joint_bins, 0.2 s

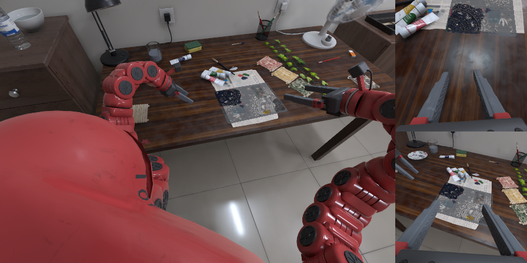R joints 18 18 -10 27 48 -39 155, 667 -6 231, 43 75 -50, 87 -50 0, 80. L joints 24 14 29 23 -89 35 -38, 594 382 65, 53 -34 -78, -53 -85 0, 46. Torso joints 506. Camera 144 40 611, 48 31 -82, 54 -84 0

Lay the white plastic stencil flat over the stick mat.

128 128 128 128 128 128 128 255 109 129 125 127 116 128 131 147 128
